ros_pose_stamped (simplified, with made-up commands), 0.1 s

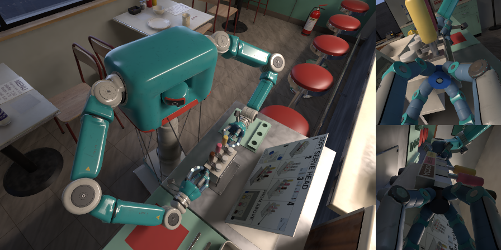R 387 -107 967, -20 98 0, 50 10 86, 15, tips 0 -13 121, 15 0 121, 0 15 122, -13 0 121. L 353 67 971, 19 -98 1, -89 -17 42, 18, tips 0 16 122, 14 0 121, 0 -16 122, -18 0 122. Base. Camera 578 -403 1699, -44 43 -79, 66 75 4
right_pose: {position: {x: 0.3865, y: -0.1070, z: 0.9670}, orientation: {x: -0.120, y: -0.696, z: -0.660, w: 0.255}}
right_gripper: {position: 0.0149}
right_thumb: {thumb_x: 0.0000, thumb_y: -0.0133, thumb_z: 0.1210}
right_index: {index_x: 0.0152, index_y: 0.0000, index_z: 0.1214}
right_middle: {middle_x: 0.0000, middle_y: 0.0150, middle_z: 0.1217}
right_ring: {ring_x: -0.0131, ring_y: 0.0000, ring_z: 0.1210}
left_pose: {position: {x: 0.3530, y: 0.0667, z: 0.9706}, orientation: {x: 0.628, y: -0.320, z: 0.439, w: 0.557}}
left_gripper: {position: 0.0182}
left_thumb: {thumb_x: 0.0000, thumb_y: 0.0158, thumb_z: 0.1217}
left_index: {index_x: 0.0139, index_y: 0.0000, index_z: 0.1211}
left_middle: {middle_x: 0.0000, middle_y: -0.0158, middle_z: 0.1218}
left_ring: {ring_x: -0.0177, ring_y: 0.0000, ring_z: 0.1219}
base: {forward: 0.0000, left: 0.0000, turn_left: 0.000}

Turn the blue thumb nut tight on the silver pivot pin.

right_pose: {position: {x: 0.3879, y: -0.1083, z: 0.9668}, orientation: {x: -0.257, y: -0.659, z: -0.595, w: 0.381}}
right_gripper: {position: 0.0000}
right_thumb: {thumb_x: 0.0000, thumb_y: 0.0086, thumb_z: 0.1060}
right_index: {index_x: -0.0179, index_y: 0.0000, index_z: 0.0954}
right_middle: {middle_x: 0.0000, middle_y: -0.0201, middle_z: 0.0927}
right_ring: {ring_x: 0.0199, ring_y: 0.0000, ring_z: 0.0930}
left_pose: {position: {x: 0.3527, y: 0.0672, z: 0.9703}, orientation: {x: 0.540, y: -0.451, z: 0.556, w: 0.444}}
left_gripper: {position: 0.0032}
left_thumb: {thumb_x: 0.0000, thumb_y: -0.0022, thumb_z: 0.1107}
left_index: {index_x: -0.0115, index_y: 0.0000, index_z: 0.1037}
left_middle: {middle_x: 0.0000, middle_y: 0.0116, middle_z: 0.1033}
left_ring: {ring_x: 0.0108, ring_y: 0.0000, ring_z: 0.1035}
base: {forward: 0.0001, left: 0.0000, turn_left: 0.000}
